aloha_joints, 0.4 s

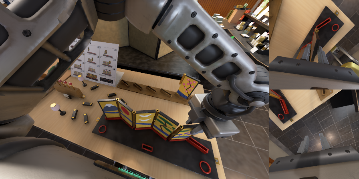R joints 135 78 -126 100 -80 96 -50, 389 -431 262, 0 0 -100, 94 -35 0, 36. L joints 121 -18 -112 93 -58 60 26, 283 -143 180, 0 -1 -100, -94 -34 0, 24. Torso joints 394. Base. Head 16 48. Camera 116 22 505, 64 18 -74, 28 -96 0
[2.109, -0.312, -1.963, 1.624, -1.012, 1.043, 0.450, 0.22, 2.360, 1.361, -2.204, 1.749, -1.398, 1.684, -0.867, 0.33, 0.394, 0.000, 0.000, 0.000, 0.279, 0.837]

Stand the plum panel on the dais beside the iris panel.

[2.205, -0.210, -1.837, 1.632, -0.930, 1.190, 0.401, 0.22, 2.360, 1.360, -2.204, 1.750, -1.398, 1.684, -0.866, 0.33, 0.394, 0.000, 0.000, 0.000, 0.278, 0.837]
